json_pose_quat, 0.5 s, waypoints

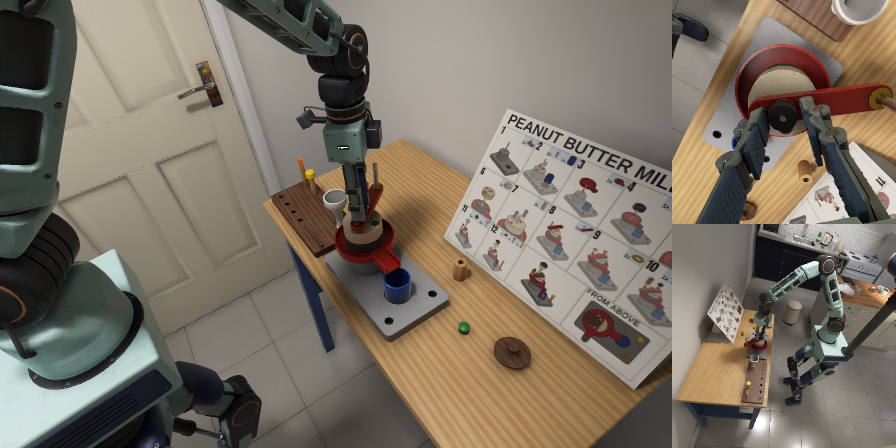R 501 -7 187, 0 0 -100, 77 64 0, 34. Base. Camera 190 -466 640, 36 65 -67, 79 -59 -16
{"arm": {"position": [0.501, -0.007, 0.187], "rotation": [0.001, -0.422, -0.907, -0.001], "gripper": 0.034}, "base": [0.000, 0.000, 0.000]}

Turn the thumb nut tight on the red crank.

{"arm": {"position": [0.501, -0.007, 0.178], "rotation": [0.001, -0.007, -1.000, 0.000]}}
